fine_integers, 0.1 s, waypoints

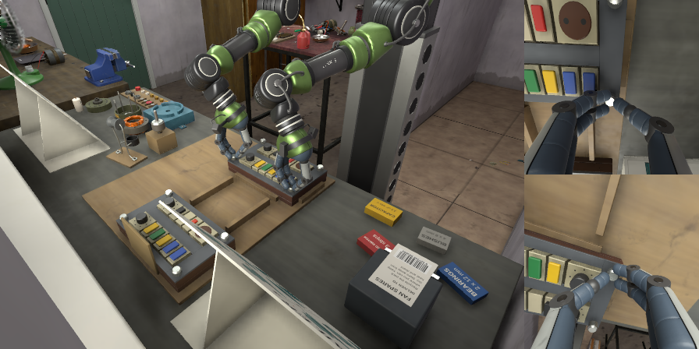R 557 -109 70, 0 -1 -100, 40 -92 1, 5, tips 0 -11 145, 12 10 147, -12 10 146. L 559 107 70, 0 -1 -100, 5 100 -2, 3, tips 0 11 145, 12 -9 145, -12 -10 146. Base. Camera 1056 499 558, -57 -57 -59, -69 72 -3
55660,-10901,6959,30653,6408,-64,455,0,-1138,14508,1152,1038,14661,-1151,1015,14584,55908,10732,6961,-823,-31367,237,339,0,1094,14457,1151,-940,14549,-1152,-970,14559,0,0,0

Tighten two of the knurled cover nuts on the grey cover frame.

55778,-10805,6780,29911,-9541,-21,0,0,-739,14376,1151,591,14509,-1151,751,14487,56099,10716,6792,-16109,-26955,88,0,0,691,14316,1151,-677,14460,-1152,-731,14482,-17,-2,-3
